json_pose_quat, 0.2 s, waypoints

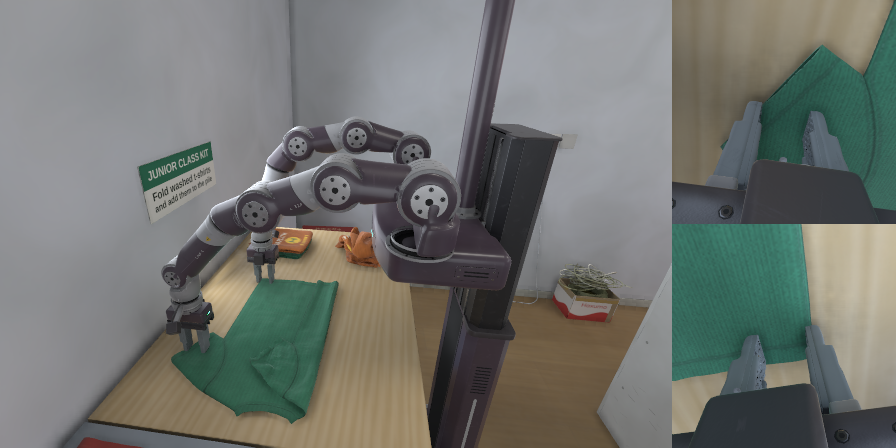R 507 -148 18, -1 0 -100, 100 0 -1, 34. L 583 173 17, 0 0 -100, -100 1 0, 35. Base. Camera 159 764 647, 11 -91 -40, -99 -12 2
{"right": {"position": [0.507, -0.148, 0.018], "rotation": [0.003, -0.708, -0.707, 0.005], "gripper": 0.034}, "left": {"position": [0.583, 0.173, 0.017], "rotation": [0.001, 0.705, -0.709, -0.001], "gripper": 0.035}, "base": [0.000, 0.000, 0.000]}

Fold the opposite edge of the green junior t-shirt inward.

{"right": {"position": [0.507, -0.148, 0.016]}, "left": {"position": [0.583, 0.174, 0.014]}}
